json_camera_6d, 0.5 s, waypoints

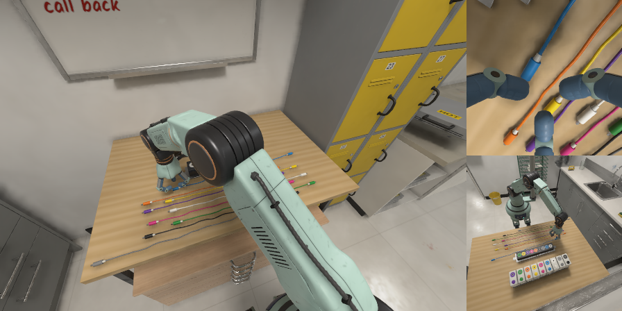R -242 123 728, 0 72 69, 38 64 -67, 30, tips 0 -23 133, 20 11 133, -20 11 133. Base. Camera 647, 0 -72 -70
{"arm": {"position": [-0.242, 0.123, 0.728], "rotation": [0.924, -0.265, 0.276, 0.382, 0.639, -0.667], "gripper": 0.030, "thumb": [0.000, -0.023, 0.133], "index": [0.020, 0.011, 0.133], "middle": [-0.020, 0.011, 0.133]}, "base": [0.000, 0.000, 0.000]}

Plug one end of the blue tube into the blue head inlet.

{"arm": {"position": [-0.231, 0.131, 0.757], "rotation": [0.927, -0.268, 0.263, 0.375, 0.645, -0.666], "gripper": 0.029, "thumb": [0.000, -0.023, 0.132], "index": [0.020, 0.011, 0.132], "middle": [-0.019, 0.011, 0.133]}, "base": [0.000, 0.000, 0.000]}
